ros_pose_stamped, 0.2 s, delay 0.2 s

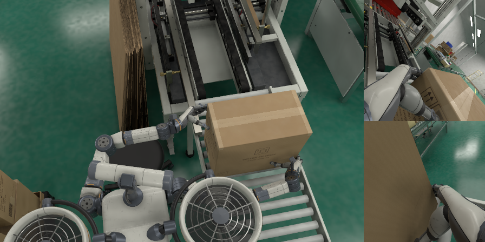R 195 -734 707, 72 28 -63, 18 -96 -22, 96, tips 15 -24 116, 20 125 113, 4 123 116, -12 121 113, -28 116 94. L 378 -377 934, -26 -95 -19, -97 25 5, 96, tips 15 12 123, 21 -108 123, 4 -107 125, -13 -107 122, -28 -104 102. Camera -412 -123 2335, 49 -8 -87, -18 -98 -1
right_pose: {position: {x: 0.1953, y: -0.7339, z: 0.7066}, orientation: {x: -0.902, y: -0.039, z: -0.407, w: 0.138}}
right_gripper: {position: 0.0960}
right_thumb: {thumb_x: 0.0154, thumb_y: -0.0242, thumb_z: 0.1162}
right_index: {index_x: 0.0205, index_y: 0.1254, index_z: 0.1127}
right_middle: {middle_x: 0.0039, middle_y: 0.1227, middle_z: 0.1165}
right_ring: {ring_x: -0.0124, ring_y: 0.1214, ring_z: 0.1131}
right_little: {little_x: -0.0283, little_y: 0.1158, little_z: 0.0936}
left_pose: {position: {x: 0.3783, y: -0.3771, z: 0.9336}, orientation: {x: 0.483, y: -0.600, z: 0.376, w: 0.516}}
left_gripper: {position: 0.0960}
left_thumb: {thumb_x: 0.0150, thumb_y: 0.0122, thumb_z: 0.1230}
left_index: {index_x: 0.0210, index_y: -0.1080, index_z: 0.1233}
left_middle: {middle_x: 0.0040, middle_y: -0.1067, middle_z: 0.1253}
left_ring: {ring_x: -0.0126, ring_y: -0.1069, ring_z: 0.1215}
left_little: {little_x: -0.0281, little_y: -0.1044, little_z: 0.1022}

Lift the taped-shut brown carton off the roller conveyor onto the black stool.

right_pose: {position: {x: 0.1919, y: -0.7059, z: 0.7076}, orientation: {x: -0.897, y: -0.050, z: -0.412, w: 0.153}}
right_thumb: {thumb_x: 0.0155, thumb_y: -0.0245, thumb_z: 0.1160}
right_index: {index_x: 0.0213, index_y: 0.1128, index_z: 0.1191}
right_middle: {middle_x: 0.0046, middle_y: 0.1153, middle_z: 0.1190}
right_ring: {ring_x: -0.0127, ring_y: 0.1177, ring_z: 0.1147}
right_little: {little_x: -0.0285, little_y: 0.1159, little_z: 0.0936}
left_pose: {position: {x: 0.3715, y: -0.3565, z: 0.9334}, orientation: {x: 0.481, y: -0.601, z: 0.375, w: 0.517}}
left_thumb: {thumb_x: 0.0150, thumb_y: 0.0120, thumb_z: 0.1231}
left_index: {index_x: 0.0213, index_y: -0.1044, index_z: 0.1250}
left_middle: {middle_x: 0.0042, middle_y: -0.1070, middle_z: 0.1249}
